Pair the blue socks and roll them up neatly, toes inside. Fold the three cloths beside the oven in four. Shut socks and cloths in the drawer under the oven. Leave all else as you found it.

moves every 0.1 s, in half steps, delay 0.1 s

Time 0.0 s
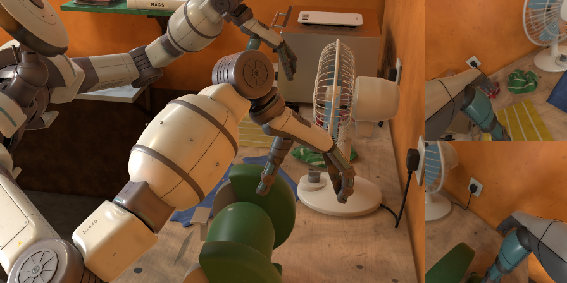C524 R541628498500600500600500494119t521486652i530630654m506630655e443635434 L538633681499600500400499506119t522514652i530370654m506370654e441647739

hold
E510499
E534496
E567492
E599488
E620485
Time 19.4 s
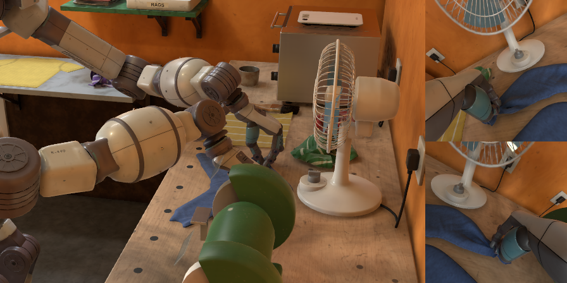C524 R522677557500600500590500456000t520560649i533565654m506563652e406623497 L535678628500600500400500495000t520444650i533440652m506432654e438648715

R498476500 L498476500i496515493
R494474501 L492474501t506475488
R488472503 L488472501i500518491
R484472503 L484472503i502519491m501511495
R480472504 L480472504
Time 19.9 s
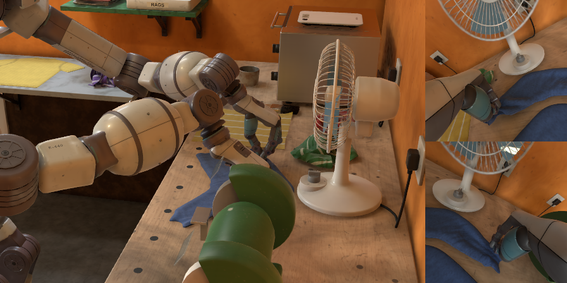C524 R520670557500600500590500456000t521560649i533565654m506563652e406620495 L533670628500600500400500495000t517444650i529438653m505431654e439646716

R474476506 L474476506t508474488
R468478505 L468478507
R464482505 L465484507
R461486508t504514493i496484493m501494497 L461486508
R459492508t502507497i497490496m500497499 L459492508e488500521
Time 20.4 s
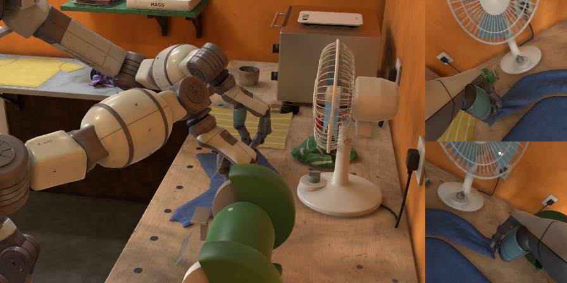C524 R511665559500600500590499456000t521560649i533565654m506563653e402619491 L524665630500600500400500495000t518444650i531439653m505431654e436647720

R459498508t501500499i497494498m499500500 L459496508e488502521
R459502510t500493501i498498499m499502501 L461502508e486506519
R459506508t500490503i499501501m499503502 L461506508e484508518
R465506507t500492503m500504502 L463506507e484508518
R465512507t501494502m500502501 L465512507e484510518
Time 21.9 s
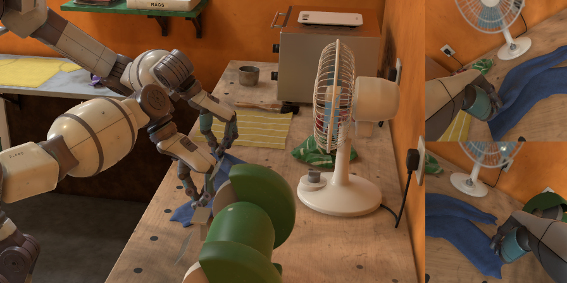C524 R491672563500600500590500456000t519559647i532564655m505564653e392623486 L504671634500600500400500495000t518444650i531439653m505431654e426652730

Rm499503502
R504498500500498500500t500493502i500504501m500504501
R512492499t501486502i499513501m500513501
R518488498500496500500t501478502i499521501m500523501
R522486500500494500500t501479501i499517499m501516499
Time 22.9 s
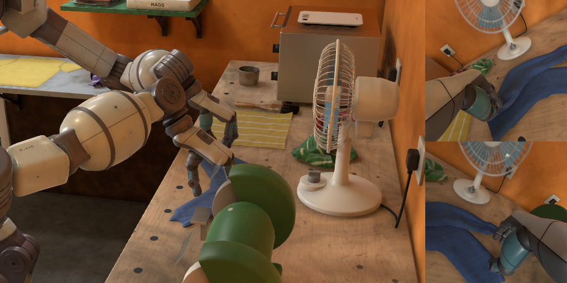C524 R502666563499600500593500464049t520523652i531592655m506592655e397620488 L504671634500600500400500495000t518444650i531439653m505431654e426652730

R546492500500492498500i499499500
R546496502500490498500
R546500500500490498500m500500499
R544504500502492500500
R542510500502492500500
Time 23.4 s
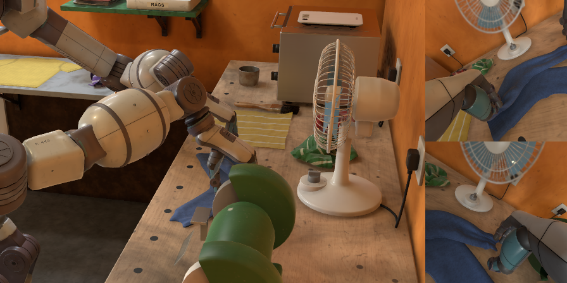C524 R515666563499600500596501472047t521524653i530591655m506592654e403618492 L504671634500600500400500495000t518444650i531439653m505431654e426652730

R538516499500492498500
R532522501500492498500
R522526502500492498500
R514528499500494498500
R508526499500496500500
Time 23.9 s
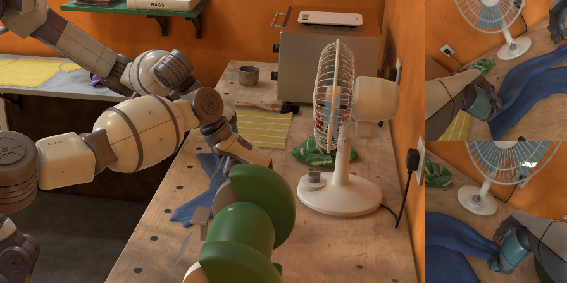C524 R522672563500600500598500479047t521524653i530591655m506592654e406620496 L504672634500600500400500495000t518444650i531439653m505431654e426652730

R504520500500496500500
R502518500
R500518500
R500516500
R500516500
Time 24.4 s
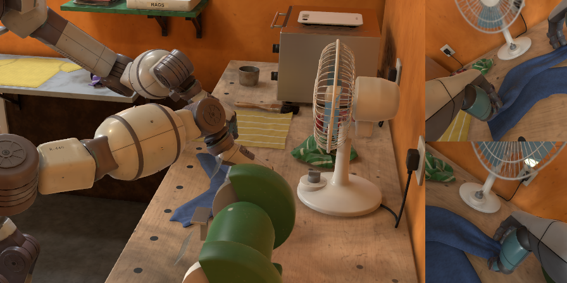C524 R523677563500600500598500481047t521524653i530591655m506592654e406621496 L504671634500600500400500495000t518444650i531439653m505431654e426652730

R500512500
hold
Ri500501500
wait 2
Ri501500500
Rt501504500i500497500m500497500
Rt501503500i500498500m500499500
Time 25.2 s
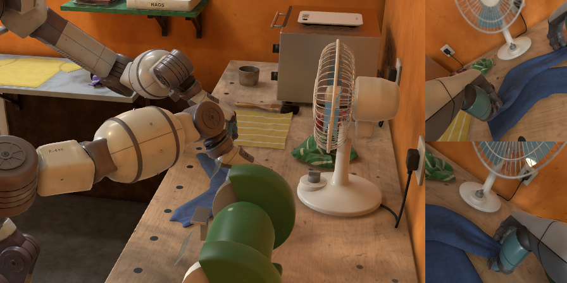C524 R523678563501600500598499481047t521524653i530591655m506592654e405622496 L504671634500600500400500495000t518444650i531439653m505431654e426652730

Rt501507499i500495499m500498500
Rt501511498i500492499m500497500
Rt501511498i500492499m500496499
R500502500t500508498i500494499m500496499
Rt500505499i500495499m500496499
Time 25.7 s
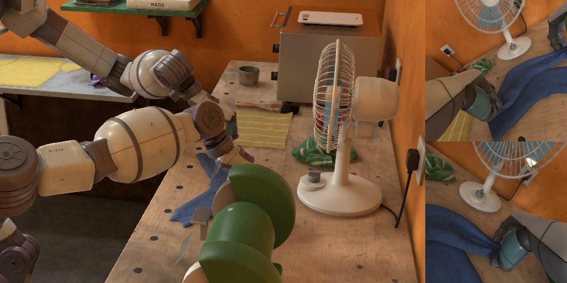C524 R523678563500600500598500481027t522537651i530583654m506587653e405622496 L504671634500600500400500495000t518444650i531439653m505431654e426652730

Rt500504500m500497500
hold
Rt500503500i500497500m500498500
Rt500503499i500497500m500497500
Ri500497500
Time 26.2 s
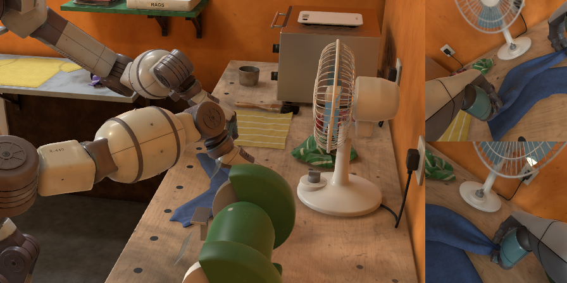C524 R523678563500600500598500481018t523542651i530578653m506583653e406622496 L504671634500600500400500495000t518444650i531439653m505431654e426652730

Rt500503500i500497500m500497500
hold
Rt500502500i500498500m500498500
Rt500503500i500497500m500498500
Rm500498500
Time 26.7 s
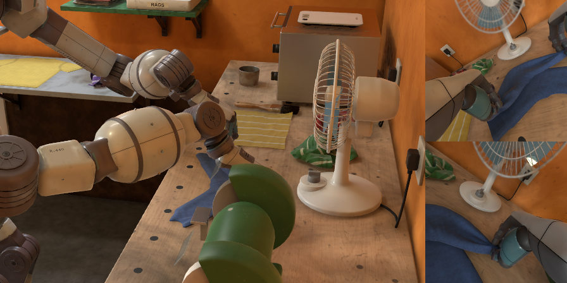C524 R523678563500600500598500481010t523546651i530573653m506578653e406622496 L504671634500600500400500495000t518444650i531439653m505431654e426652730

Rt500503499i500497499m500497500
Rt500503499m500497500
Ri500498500
hold
Ri500498500m500499500
R498500500t500503500i500498499
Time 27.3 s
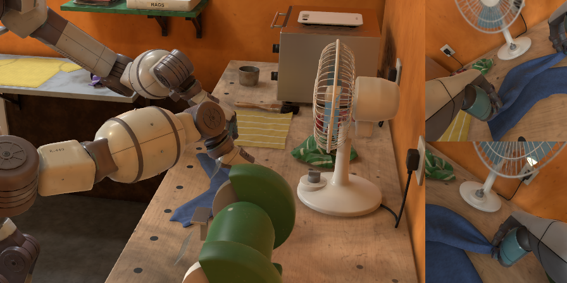C524 R523678563500600500598500481004t523548650i530571653m506575653e406622496 L504671634500600500400500495000t518444650i531439653m505431654e426652730

R498494500500502500500m500499500
R498486500500504500500i500497500m500499500
R496480498500506500500t500503499m500498500 L498498500
R492478499500508500500i500496499
R484478497500508500500t500504499i500496499m500498500 L498498500
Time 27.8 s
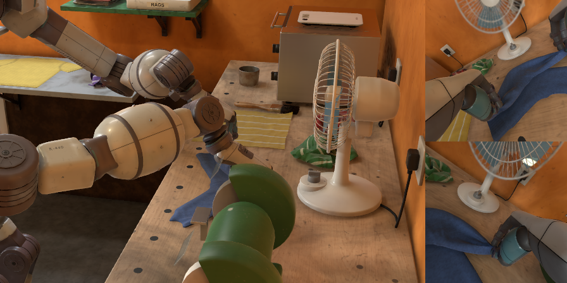C524 R522674563500600500597500476002t523549651i530570653m506573653e406621496 L503671634500600500400500495000t518444650i531439653m505431654e426652730

R480478498500508500500
R473482494500510500500 L498498500
R469484495500512500500t500505499i500496499m500499500 L496498502
R463488495500512502500m500498500 L496500502
R462490497500512502500i500495499 L496500500
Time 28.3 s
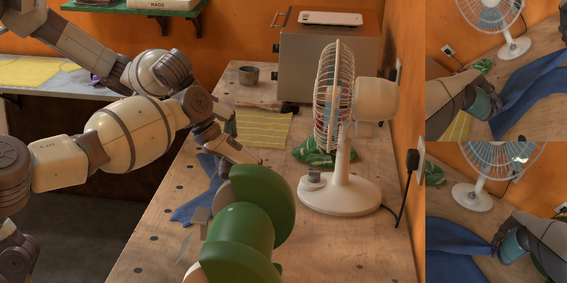C524 R514669562500600500594500467000t523550651i530570654m506571653e403620492 L503671634500600500400500495000t518444650i531439653m505431654e426652731

R459494496500512500500t500505498i499494498 L496500500
R459498496500514500500t500506498m500498499 L498502500
R458500498500514502500 L498504500
R458502498498512502500e485512493 L498504500
R460504498498512502500m500499500 L498502502
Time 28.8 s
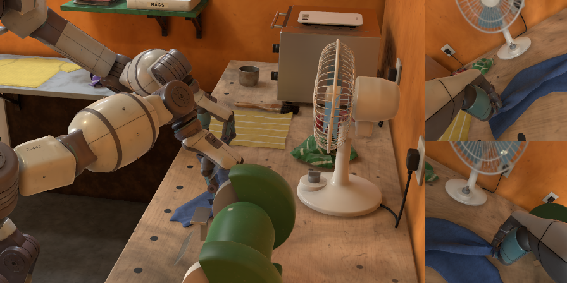C524 R503668561501600500590499456000t522550651i529569654m506570653e398621489 L502671634500600500400500495000t518444650i531439653m505431654e425652731

R460506500500512502500 L498502502
R464504501500512500500 L498502500
R464510501500512500500 L498504500
R468510501500512502500 L500504500
R472508501498510502500
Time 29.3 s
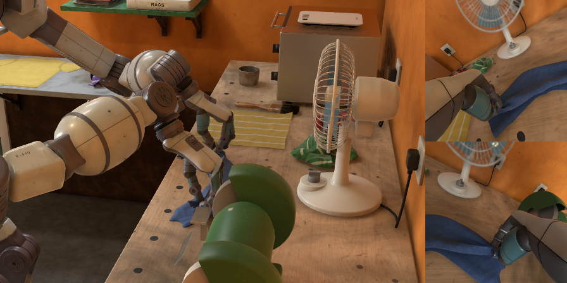C524 R493670561500600500584500446000t522550651i529569654m506570653e394624488 L502672635500600500400500495000t518444650i531439653m505431654e425652731

R476508502498508500500 L500504500
R476510502500508500500
R480510502500506502500
R486508501500504502500 L500500500
R492504503 Lm502512494
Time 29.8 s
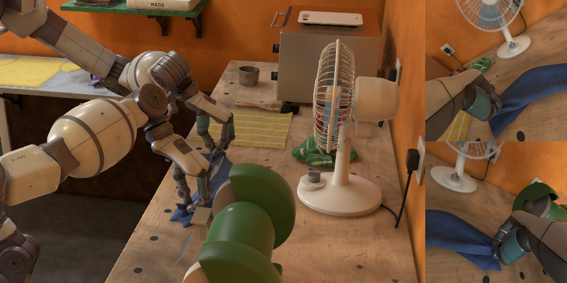C524 R487673561500600500580500440000t522550651i529569654m506570653e392626488 L502673634500600500400500495000t518444650i531439653m505431654e425653731

hold
hold
hold
R502504500 L500504500
R502510500 L500510498
R500514502 L502514498
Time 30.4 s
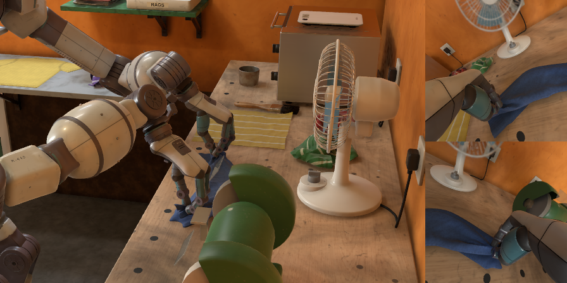C524 R487674561500600500580500440000t522550651i529569654m506570653e392626488 L502674634500600500400500495000t518444650i531439653m506431654e424653731

R500514502 L502516498
R502514500 L502514498
R502512500 L500512498t507475488
R500506500t501502499i500498499m500501500 Lt506484493i498510495m500507496
Rt500495501i500504500m500505501 Lt504503500i499496500m500498499
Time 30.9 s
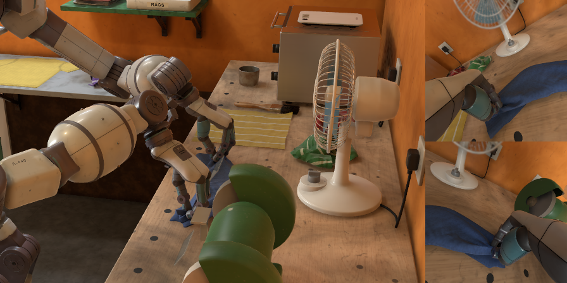C524 R487677562500600500580500440000t522549651i529569654m506570653e392627488 L502677634500600500400500495000t518444650i531439653m506431654e423654731

Rt500490502i501508501m500507501 Lt503516503i500486502m500492500
Rt500489502i501508501m500506501 Lt503519503i500484502m500492500
Rt500493501 Lt503515503i499485502m500493501
Ri500501500 Lt501505501i498490501m500496501
Li498493500
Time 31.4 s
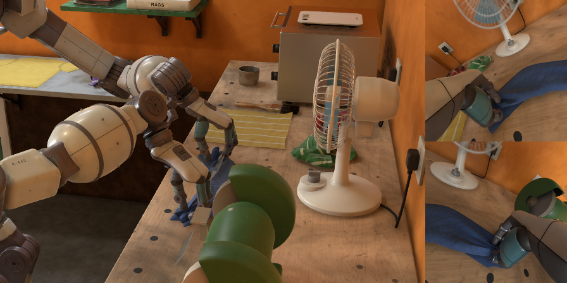C524 R487677562500600500580500440019t522539653i530578655m506578655e392627488 L502677634500600500400500495022t522463654i530421655m506421655e423654731

Rt500499500i500501500m500501500 Lt500500499i499495500m500498500
Rt500495500i500505500m500505500 Lt500504500i500492500m499495500
Rt500492500i500508500m500508500 Lt500508500i500490500m499491499
Rt500492500i500507500m500508500 Lt500508500i500490500m500490499
Li500493500m500492499
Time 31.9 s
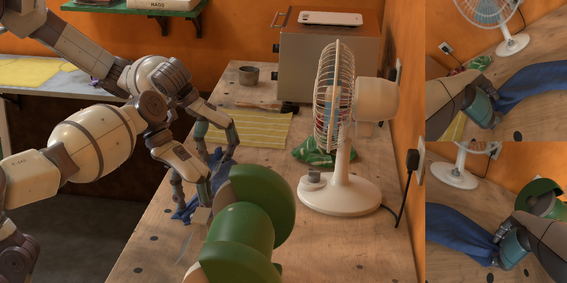C524 R487677562500600500580500440033t522531653i530585655m506585655e392627488 L502677634500600500400500495038t522469653i529410654m505412654e423654731

Ri500502500 Lm500496500
Lt500504500i501495500m500496500
Rt500496500i500504500m500503500 Lt500507500i501493500m500493500
Rt500493500i500507500m500507500 Lt500509500i501491500m501491500
Rt500491500i500508500m500508500 Lm501493500
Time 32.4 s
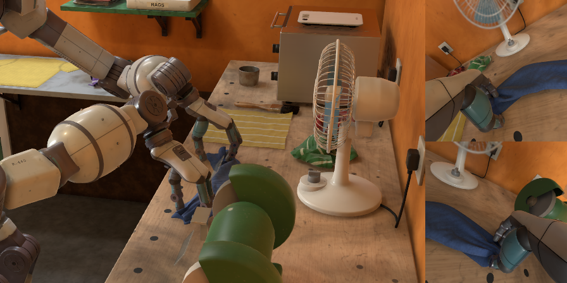C524 R487677562500600500580500440044t521526653i530590655m506590655e392627488 L502677634500600500400500495056t521477653i530401654m506401654e423654731

Rt500494500
Lt500501500i500499500m500499501
Li500501501m500501501
Li500502501m500503501
Li500503500m499503500
Li500503500m499504500
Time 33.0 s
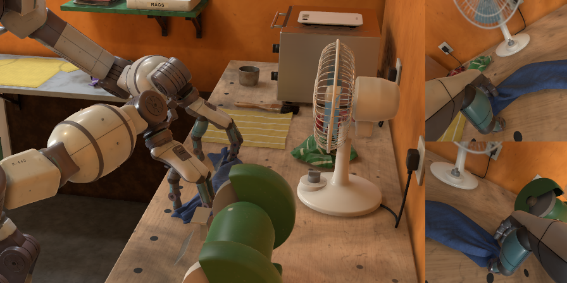C524 R487677562500600500580500440055t521520653i530595655m506596655e392627488 L502677634500600500400500495060t521480653i530400655m506400655e423654731

L500502500i500503500
Lm500503500
Li500502500
Lm500502500
Li500502500
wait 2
Lm501500500
R500498500 L500500500t500502500i500499500m501498500
R500490500 L500496500t500503500i500497500m501496500
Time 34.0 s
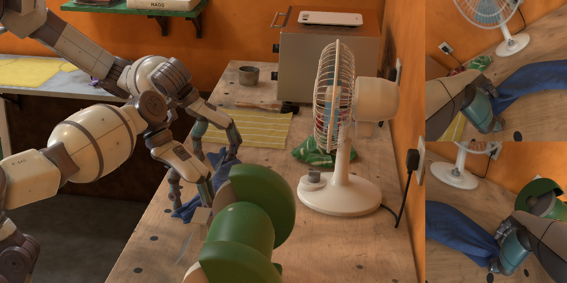C524 R487677562500600500580500440055t521520653i530595655m506596655e392627488 L502677634500600500400500495056t521480653i530404655m506404654e423654731

R500480498500498500500 L500492500i499496500m500496500
R498472498500496500500 L500488500m500497500
R496470498500494500500 L500486498i500499500
R494466497500494500500 L500486498m499500500
R491464495500494500500 L500484498e508490501
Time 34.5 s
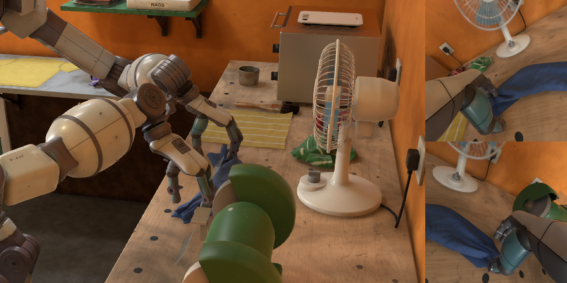C524 R486670561500600500582500443055t521520653i530595655m506596655e392624486 L502674634500600500400500495063t521483653i529401655m506400654e424654731

R487462491500494500500 L500482498e510490501
R483462487500492500500 L500482498
R478462484500492500500 L500482496500504500500
R474460480500492500500 L502478496500510500500
R468466475500492502500 L500478496500516500500
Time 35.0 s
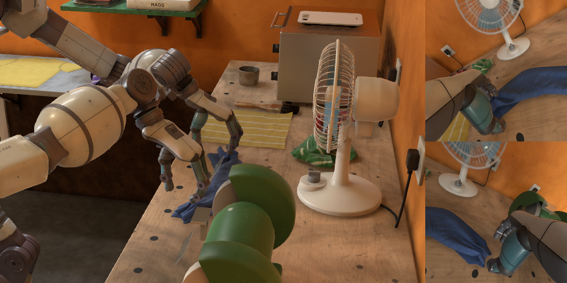C524 R482660558501600500586499449055t521520653i530595655m506596655e387618480 L502669633500600500400500497062t521483653i530401655m505400654e427651731

R463468471500490502500 L499478494500520500500
R461470467500490500500 L499476492500524500500
R461474463500490500500 L497476490498526500500
R458478460502490502500 L497476488498526500500
R456480458502490502500 L499476486500528500500
